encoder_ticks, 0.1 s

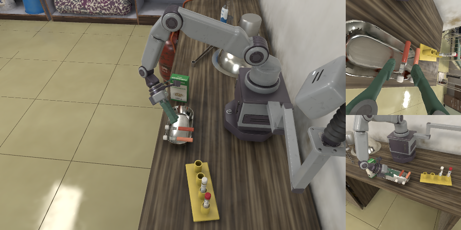R joints 2 65 94 -149 -63 143, 326 85 880, -54 48 -69, 1 83 56, 38. Camera 242 753 1615, 9 -68 -73, -99 -11 -2
2076,2793,3112,350,1328,3676,38

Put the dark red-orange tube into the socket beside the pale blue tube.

2057,2814,3107,359,1340,3679,38
